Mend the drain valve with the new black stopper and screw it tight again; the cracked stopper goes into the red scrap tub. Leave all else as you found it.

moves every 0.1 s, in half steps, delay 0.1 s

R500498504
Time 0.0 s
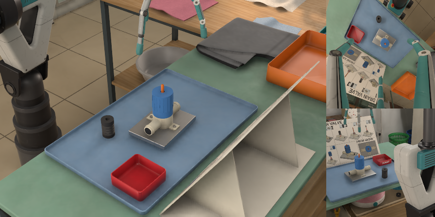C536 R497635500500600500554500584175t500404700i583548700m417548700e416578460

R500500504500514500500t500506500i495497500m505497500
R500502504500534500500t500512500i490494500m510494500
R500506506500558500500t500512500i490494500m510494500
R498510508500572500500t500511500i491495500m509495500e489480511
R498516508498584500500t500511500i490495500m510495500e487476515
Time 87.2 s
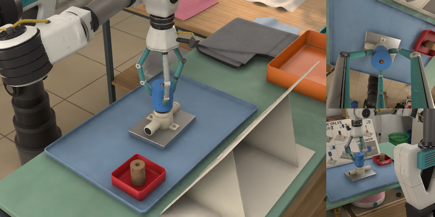C536 R497684508500600500423500436050t500471699i528516699m472516699e429618447

R500510504i482490495m520491495
R500508504
R500508504
R500506502
hold
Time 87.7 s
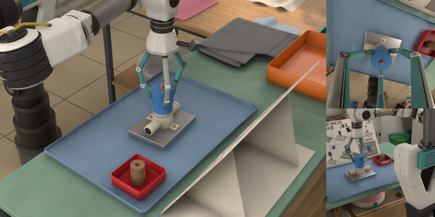C536 R497686508500600500423500436050t500471699i528516699m473517699e429619447

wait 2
R500500500
R500496500
R500494500
hold
R498498502
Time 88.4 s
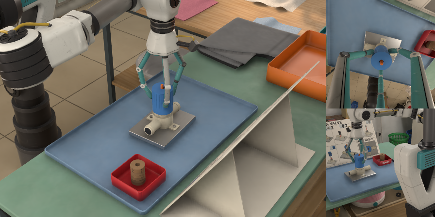C536 R497686508500600500423500436050t500471699i528516699m473517699e429619447

R498500502
R500504502
R500504502i481491495
hold
hold
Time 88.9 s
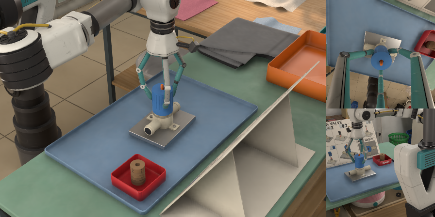C536 R497687507500600500423500436050t500471699i528516699m472517699e429620447

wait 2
R500500502498512500500
R500500502498526500500
R500500502500550500500
R500500502500570500500e496488500
R498500500500598500500i481492496m519489495
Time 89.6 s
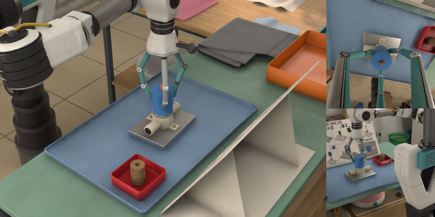C536 R497687507500600499414500450050t500471699i528516699m473517699e429619447

R498500500500622500500
R498500500500638500500e494482500
R498500500500644500500
R496500502500646500500e492472502
R496500502500648500500
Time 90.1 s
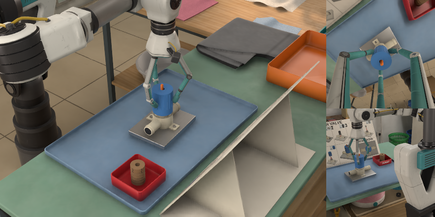C536 R497687507500600500406500534050t500470699i528516699m472516699e428615447

R496500502500648500500
R496500504500648500500e494476504
R496500504500646500500
R496500506500646500500
R496500506500646500500e492474503
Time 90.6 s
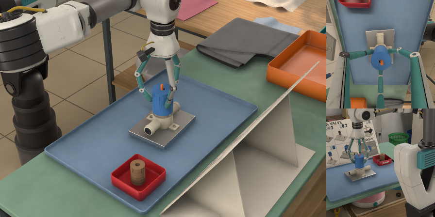C536 R497687507500600500481500598050t500470699i528516699m472516699e427609448

R496500506500648500500
R496500506500648500500e492466507
R498500508500648500500
R498500508500648500500i482491495m520491495e493464512
R498500508500646500500e493466512
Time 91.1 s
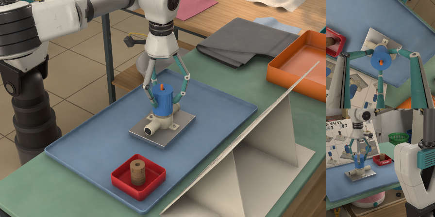C536 R496687507500600501574499567050t500470699i527516699m472516699e425602450

R500500508500646498500e495466514
R500500508500646498500e495468514
R500500506500648500500e497468516
R502500506500648500500
R502500506500648500500e499460524
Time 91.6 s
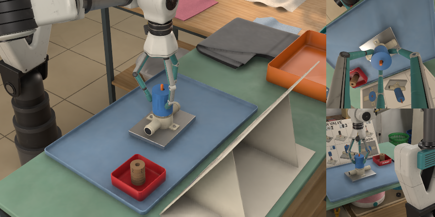C536 R496687507501600500596499470050t500471699i528516699m472517699e425595453

R502500506500646498500
R502500504500646498500
R502500504500646500500e498458530
R504500502500648500500
R504500502500640500500
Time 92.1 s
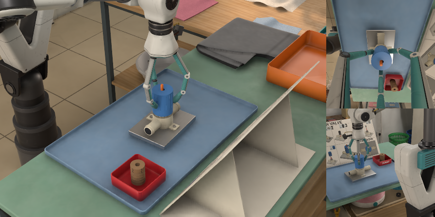C536 R497688508500600500514499401050t500471699i528516699m472517699e425586459

R502500502500602500500
hold
R500500502500522500500
hold
hold
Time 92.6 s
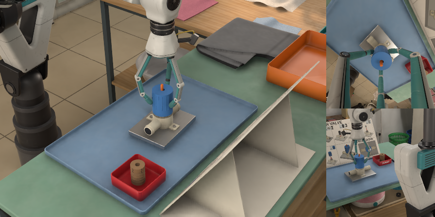C536 R497688508500600500469500405050t500471699i528516699m472517699e424583462

hold
R500500502498496500500t500505499i490496498m510495498
R500500502498494500500t500501500i500500501m500500501
R500500502500490500500t500499500i501500500m499500500
R500500502500486500500t500499500i501501500m499501500
R498500500500476500500t500498500i502501500m499501500
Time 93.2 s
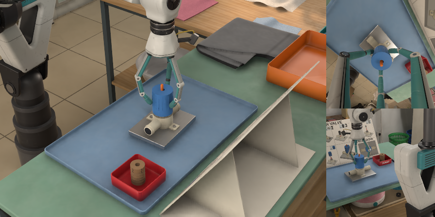C536 R497688508500600499472499404053t500470699i529517700m470518700e424583462

R498498500500460500500t500497500i502501500m499502500e497510488
R498496502500424500500t500492500i504502500m496503500
R498494502502390500500m497501500
R498496502502366500500e500546464
R498498500500356502500
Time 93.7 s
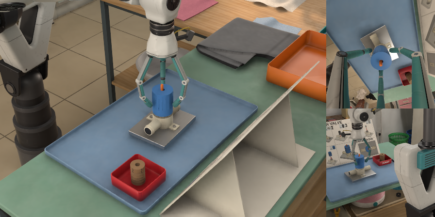C536 R497688508500600500517500401064t500461699i533519700m467520700e424588457

R500498502500352500500
R500498504500350500500e506546474
R500498504500350500500
R500498502500350500500
R500498502498352500500e503540480
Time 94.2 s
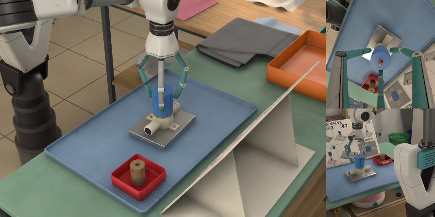C536 R497688507500600500594500465065t500461699i534520700m467520700e425597452

R500498502498352500500
R500498504500352500500e503532486
R498498504500350502500
R500498504500350502500
R500498502498350500500e505534488
